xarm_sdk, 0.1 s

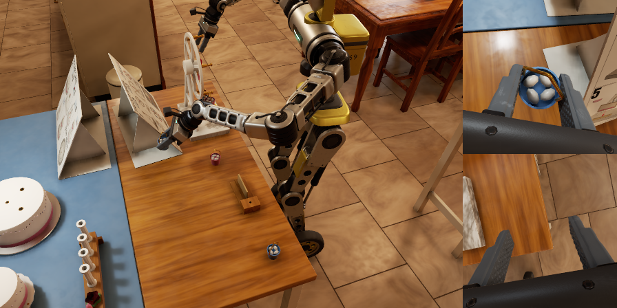R 440 -372 198, 43 9 -90, 19 -98 -1, 62. L 622 207 156, 71 -12 -69, -16 -99 0, 39. Base. Camera 527 1218 1069, -11 -70 -70, -99 14 1
right.set_servo_cartesian([440.1, -372.2, 197.6, -179.6, -26.1, 10.5])
right.set_gripper_position(479)
left.set_servo_cartesian([622.1, 207.5, 155.9, 179.7, -46.1, -9.3])
left.set_gripper_position(298)
base.move(0.0, 0.0, 0.0)

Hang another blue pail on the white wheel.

right.set_servo_cartesian([440.0, -372.1, 197.5, -179.6, -26.1, 10.5])
left.set_servo_cartesian([581.8, 196.2, 186.6, 179.7, -45.9, -2.9])
left.set_gripper_position(0)
base.move(-0.1, 0.0, 0.0)
